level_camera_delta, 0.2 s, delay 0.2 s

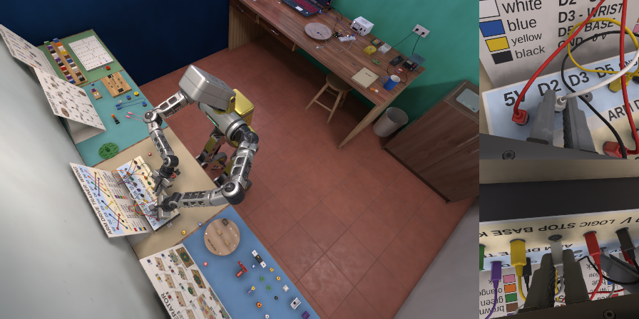R -363 1171 396, -43 69 -58, 81 0 -59, 11. L -359 1179 290, -68 73 -11, -16 0 99, 11. Base. Camera 1245, 7 88 47, 100 -8 0

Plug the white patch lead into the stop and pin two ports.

R500505500499500500489 L498515500499500504489 B500500500
